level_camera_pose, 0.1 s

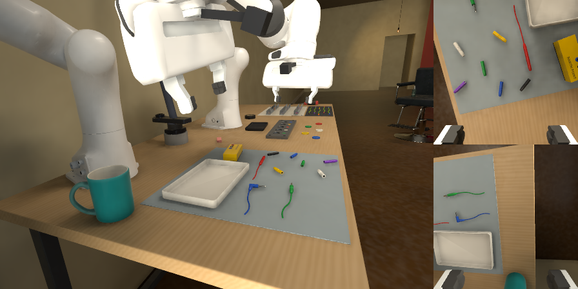R -18 25 347, 21 98 6, -45 15 -88, 80. L 225 85 740, -18 96 -21, -81 -3 58, 80. Camera 270, -2 28 96, 100 6 0
R495506337521598506455515412080 L556521435482596479419497558080

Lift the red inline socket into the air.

L554530434478594473418498557080
